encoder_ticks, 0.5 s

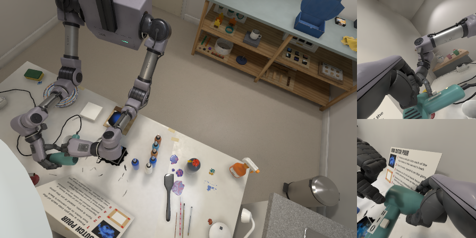R joints 40 -8 68 31 -73 4, 674 -58 928, -13 60 -79, 98 21 0, 54, tips 16 12 124, 24 82 126, 5 79 126, -13 75 122, -34 73 109. L joints 37 -5 74 74 -78 -65, 625 -22 997, 15 -72 -68, -19 65 -73, 0, tips 21 -44 80, 20 -47 125, 5 -44 74, -11 -40 66, -27 -38 60. Torso joints 462. Base. Camera 807 431 1914, -47 0 -88, -26 96 14
2504,1962,2818,2403,1222,2098,54,16,12,124,24,82,126,5,79,126,-13,75,122,-34,73,109,2468,1986,2888,2893,1161,1306,0,21,-44,80,20,-47,125,5,-44,74,-11,-40,66,-27,-38,60,462,0,0,2048

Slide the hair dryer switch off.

2505,1963,2818,2405,1222,2100,39,19,48,116,25,65,123,5,67,123,-14,70,121,-34,73,110,2468,1985,2889,2892,1162,1306,0,21,-44,80,21,-48,125,5,-44,74,-11,-40,66,-27,-38,60,462,0,0,2048
